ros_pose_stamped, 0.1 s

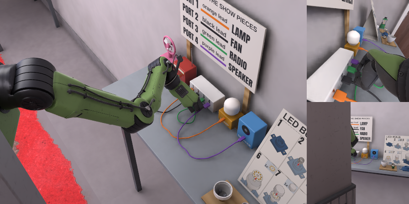R 370 -611 25, 22 -34 -91, -87 -49 -3, 0, tips 17 37 106, 19 56 108, 6 43 74, -10 40 66. Base. Camera -597 -464 1127, 67 1 -74, -7 -99 -8
pose: {position: {x: 0.3703, y: -0.6107, z: 0.0252}, orientation: {x: 0.842, y: -0.498, z: 0.184, w: 0.093}}
gripper: {position: 0.0000}
thumb: {thumb_x: 0.0174, thumb_y: 0.0371, thumb_z: 0.1063}
index: {index_x: 0.0186, index_y: 0.0564, index_z: 0.1083}
middle: {middle_x: 0.0063, middle_y: 0.0433, middle_z: 0.0742}
ring: {ring_x: -0.0098, ring_y: 0.0403, ring_z: 0.0659}
base: {forward: 0.0000, left: 0.0000, turn_left: 0.000}

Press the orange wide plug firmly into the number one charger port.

pose: {position: {x: 0.3701, y: -0.6109, z: 0.0254}, orientation: {x: 0.842, y: -0.498, z: 0.185, w: 0.093}}
thumb: {thumb_x: 0.0174, thumb_y: 0.0362, thumb_z: 0.1063}
index: {index_x: 0.0186, index_y: 0.0573, index_z: 0.1083}
middle: {middle_x: 0.0062, middle_y: 0.0434, middle_z: 0.0746}
ring: {ring_x: -0.0098, ring_y: 0.0403, ring_z: 0.0658}
base: {forward: -0.0001, left: 0.0000, turn_left: 0.000}
